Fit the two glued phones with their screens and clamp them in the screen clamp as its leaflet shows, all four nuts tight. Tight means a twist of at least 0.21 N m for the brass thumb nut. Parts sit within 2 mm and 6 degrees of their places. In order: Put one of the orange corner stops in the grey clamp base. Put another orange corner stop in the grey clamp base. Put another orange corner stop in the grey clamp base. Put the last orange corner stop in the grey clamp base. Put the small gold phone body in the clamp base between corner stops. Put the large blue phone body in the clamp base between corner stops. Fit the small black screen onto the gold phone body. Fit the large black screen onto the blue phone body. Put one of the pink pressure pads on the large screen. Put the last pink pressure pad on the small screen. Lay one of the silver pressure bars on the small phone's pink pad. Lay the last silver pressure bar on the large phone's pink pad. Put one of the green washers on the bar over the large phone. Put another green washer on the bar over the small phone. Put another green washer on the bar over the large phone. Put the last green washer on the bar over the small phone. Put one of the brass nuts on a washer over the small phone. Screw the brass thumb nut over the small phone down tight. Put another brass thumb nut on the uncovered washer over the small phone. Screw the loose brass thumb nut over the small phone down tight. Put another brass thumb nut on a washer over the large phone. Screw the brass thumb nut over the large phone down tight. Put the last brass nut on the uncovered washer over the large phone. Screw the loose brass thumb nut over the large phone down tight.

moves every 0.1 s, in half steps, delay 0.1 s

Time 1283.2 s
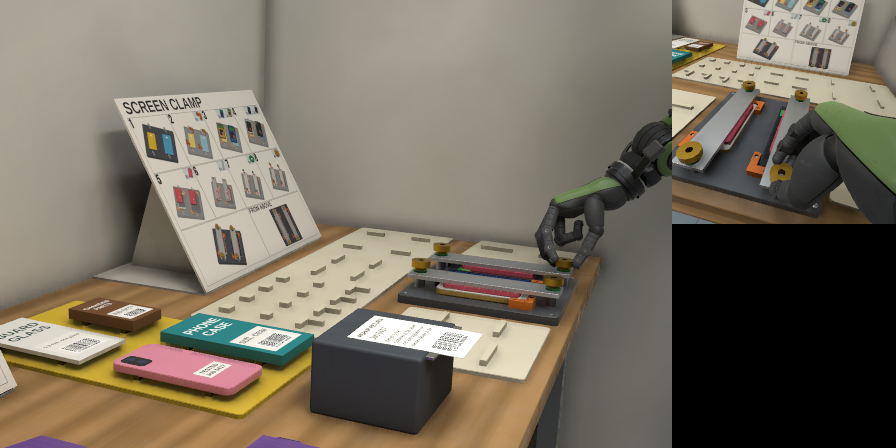C511 R589574559478589459410498543018t514529624i524561625m505564625r490542557e671479572

Rt500499500i501501500m500501500
Rt500498500i501502500m500502500
Rt501497500i500503500m500503500
Rt501496500i500504500m500504500r500500501
Rt501493500i500509500m500509500r500499505
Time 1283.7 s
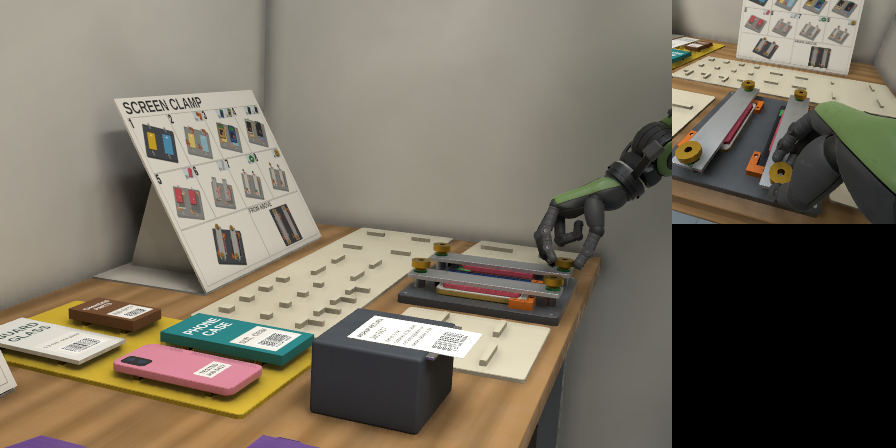C511 R589575559479589459410498543023t514527624i525564625m506566625r490542557e671479572

Ri499509500m500510500r500498506
Rt500497500i499506500m501510500r500498506
Rt500499500i499501500m501507501r500499505
hold
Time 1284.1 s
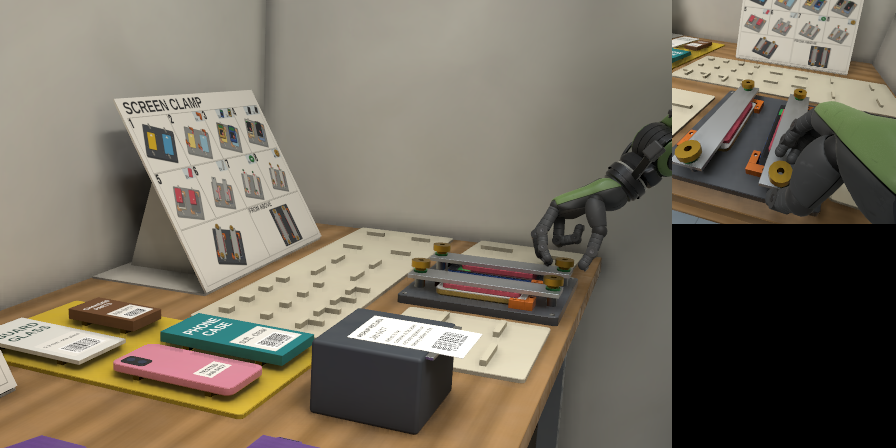C511 R589575559479589459410498543039t514520624i524574625m506575624r490541563e671479572

R500500500
Rm500500501
hold
Rm499499501
R502500499503498498500m499499501
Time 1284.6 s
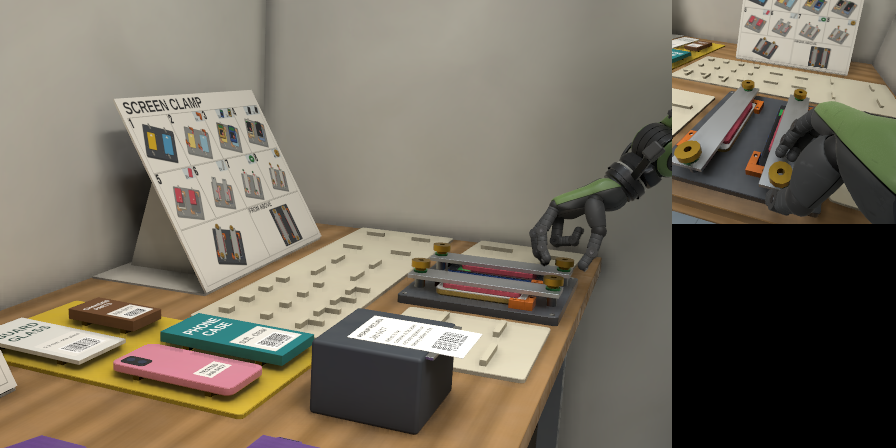C511 R589575559478589459410498543039t514520624i524573625m507577625r490540566e671480572

R501498497513492494500m499499501
R502498496524484489500m500499501
R502498496528480488500
R502498496528478488500m500499501
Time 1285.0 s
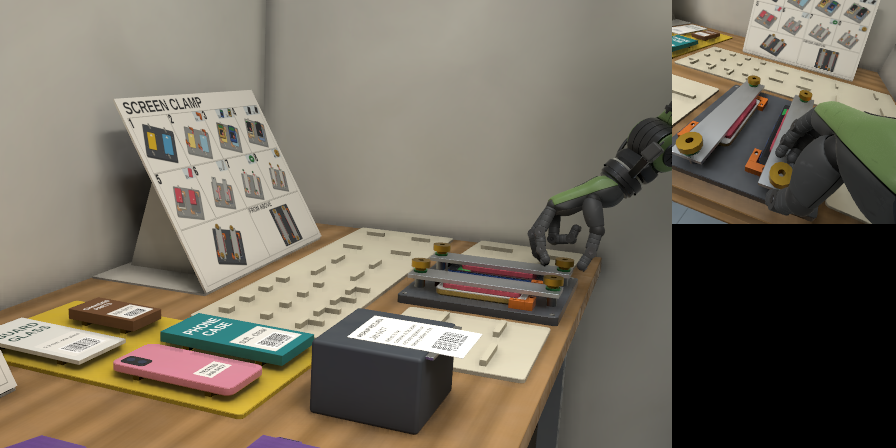C511 R589575559485593468407498536039t514520624i524573625m506575625r490540566e671480572

R502496496528476491500
R504496495528474491500
R501496494527472494500m500499501
R501496494525472495500m500499500
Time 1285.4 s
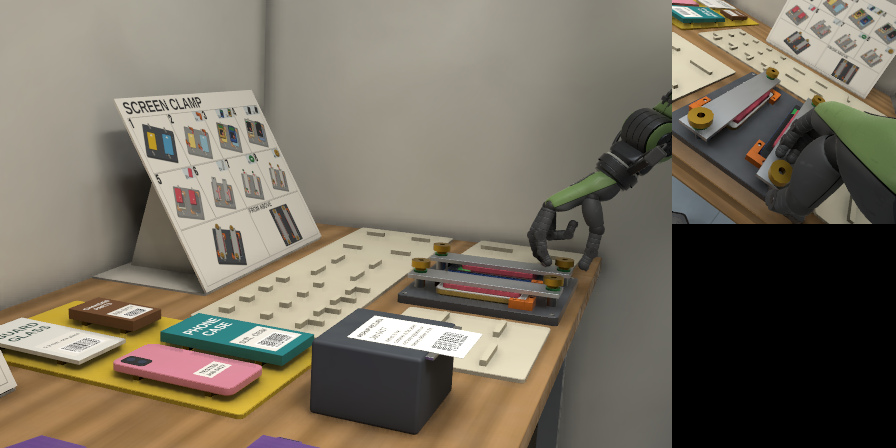C511 R589575559495599485402498519038t514520624i524573625m506574626r490540566e671480571

R499498496525472498500
R499500496523472499500
R499500496523470501500
R501498494523470501500
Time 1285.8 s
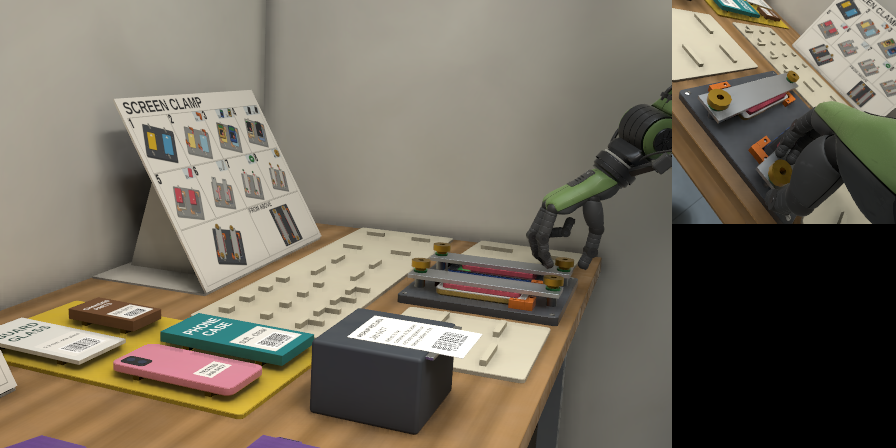C511 R589575558498600502400498499038t514520624i524573625m506573626r490540566e671482568

R503498493523470501500
R502500496521470503500
R502500496521470505500
R505502497522470507500
